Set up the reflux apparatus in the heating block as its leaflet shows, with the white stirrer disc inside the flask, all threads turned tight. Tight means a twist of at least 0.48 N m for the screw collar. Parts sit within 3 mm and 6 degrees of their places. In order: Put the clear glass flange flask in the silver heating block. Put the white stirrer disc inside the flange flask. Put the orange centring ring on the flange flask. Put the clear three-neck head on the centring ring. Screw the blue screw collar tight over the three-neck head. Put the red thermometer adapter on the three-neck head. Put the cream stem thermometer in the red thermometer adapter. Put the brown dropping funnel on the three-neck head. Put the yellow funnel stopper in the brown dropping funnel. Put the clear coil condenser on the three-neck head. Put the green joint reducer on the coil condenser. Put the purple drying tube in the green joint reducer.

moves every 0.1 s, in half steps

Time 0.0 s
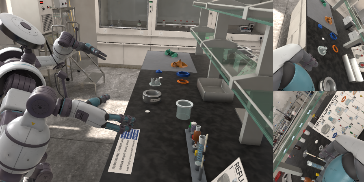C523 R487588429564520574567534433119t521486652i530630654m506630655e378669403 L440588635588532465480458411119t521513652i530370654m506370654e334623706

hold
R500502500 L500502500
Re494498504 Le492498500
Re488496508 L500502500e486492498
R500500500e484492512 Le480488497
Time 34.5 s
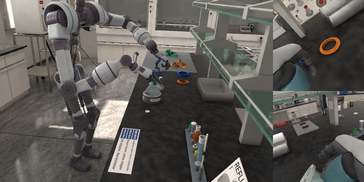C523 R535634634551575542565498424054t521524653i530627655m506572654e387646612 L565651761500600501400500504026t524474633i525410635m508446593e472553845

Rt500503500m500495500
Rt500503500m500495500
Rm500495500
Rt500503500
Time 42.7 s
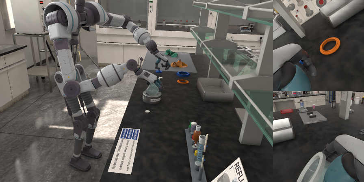C523 R540647640539582541573500432086t521501653i530607655m506607654e393645610 L565651761500600501400500504026t524474633i525410635m508446593e472553845

Rt500514501i500493500m500497500
Rt501522501i500487500m500494500
Rt501522500i500486499m500492499
Ri500486499m500491499
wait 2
R500490498502500498500
R498478498504500497500
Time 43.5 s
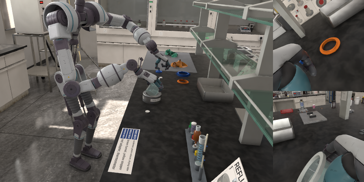C523 R540647640539582541573500432083t521503654i530606654m506607654e393645610 L565651761500600501400500504026t524474633i525410635m508446593e472553845

R497464496505500495500
R495458497507500493500
R495458495509500491500
R493464495512500488500
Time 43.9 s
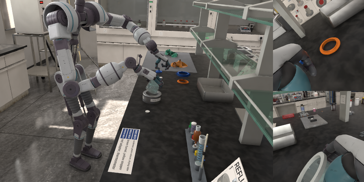C523 R540640639543578545573499432083t521503654i530606654m506607655e392645610 L565651761500600501400500504026t524474633i525410635m508446593e472553845

R493474493520500483500
R493484491525500478500
R493492491529500474500
R491494491530500471500
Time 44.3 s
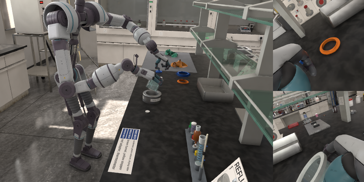C523 R539635638551566555573500432083t521503653i530606654m506607655e384647611 L565651761500600501400500504026t524474633i525410635m508446593e472553845

R489500492530500471500e440508503
R488504490530500471500
R488508488530500471500
R488512488531500473500
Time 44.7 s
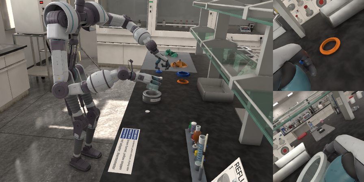C523 R537634636563539567573500432083t521503653i530606654m506607655e373648611 L565651761500600501400500504026t524474633i525410635m508446593e472553845

R488516488531500473500
R488518488529500474500
R489520492525500478500
R493514491518502483500
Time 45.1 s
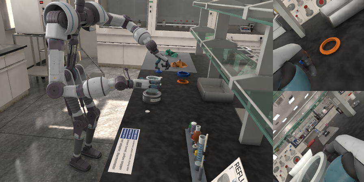C523 R535637635567517572573500432083t521503653i530606654m506607654e366646606 L565651761500600501400500504026t524474633i525410635m508446593e472553845

R495506495
R498502498504500497500
hold
hold
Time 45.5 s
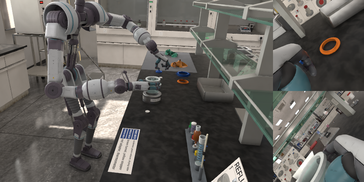C523 R534638634568509573573500432083t521503653i530606654m506607654e365646604 L565651761500600501400500504026t524474633i525410635m508446593e472553845

hold
R500500500
R500504502498500502500t503521500
R500510502497500505500
R500512502
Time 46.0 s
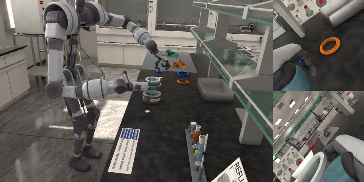C523 R534638634568510573573500432083t521503653i530606654m506607654e365646605 L565651761500600501400500504026t524474633i525410635m508446593e472553845

R500512502
R500510500
R500510500
R500510500
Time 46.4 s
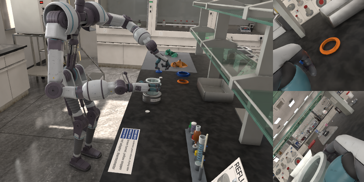C523 R535641634568511573573500432083t521503653i530606654m506607654e365646605 L565651761500600501400500504026t524474633i525410635m508446593e472553845

R500512502
R500510500
R500510500
R498510500
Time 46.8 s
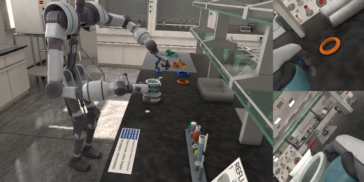C523 R535643634568511573573500432083t521503653i530606654m506607654e365645604 L565651761500600501400500504026t524474633i525410635m508446593e472553845

R498512500500500502500
R498512500
R500510500
R500510500
